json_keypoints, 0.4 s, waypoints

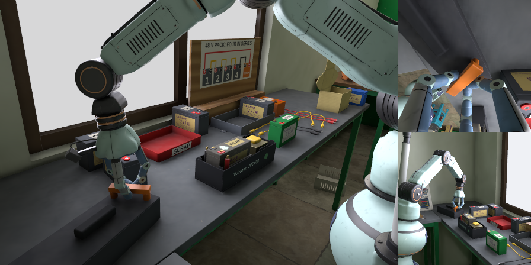R 368 390 80, -15 -11 -98, 78 -62 -4, 17, tips 0 -21 145, 1 13 139, -10 12 143. Base. Camera -140 639 438, 69 -62 -37, -65 -76 4
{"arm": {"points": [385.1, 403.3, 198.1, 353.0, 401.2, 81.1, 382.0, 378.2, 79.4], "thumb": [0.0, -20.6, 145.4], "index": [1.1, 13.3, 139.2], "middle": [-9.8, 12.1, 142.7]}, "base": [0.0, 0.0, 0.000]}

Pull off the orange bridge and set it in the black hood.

{"arm": {"points": [384.8, 403.4, 193.0, 340.0, 411.1, 76.6, 394.4, 367.7, 73.6], "thumb": [0.0, -36.5, 146.3], "index": [24.3, 20.0, 145.2], "middle": [-27.4, 17.8, 145.7]}, "base": [-0.5, 0.3, 0.000]}
